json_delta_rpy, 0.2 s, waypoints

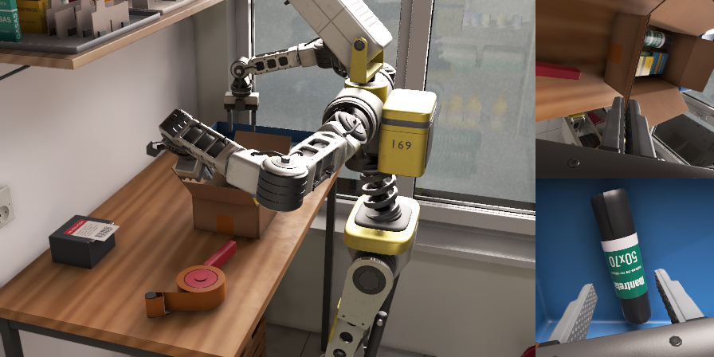R 523 -414 90, 0 0 -100, -97 -24 -1, 65. L 348 262 242, 0 -64 -77, 0 -77 64, 4. Base. Camera -228 1520 873, 29 -86 -42, -95 -32 0

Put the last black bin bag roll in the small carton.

{"right": {"position": {"x": 0.4, "y": 1.1, "z": -34.7}, "rotation": {"roll": 0.0, "pitch": 0.0, "yaw": -0.4}}, "left": {"position": {"x": 0.2, "y": -0.2, "z": 0.0}, "rotation": {"roll": 0.1, "pitch": 0.0, "yaw": 0.0}, "grip": 0.06}, "base": {"forward": 0.1, "left": 0.1, "turn_left": 0.0}}
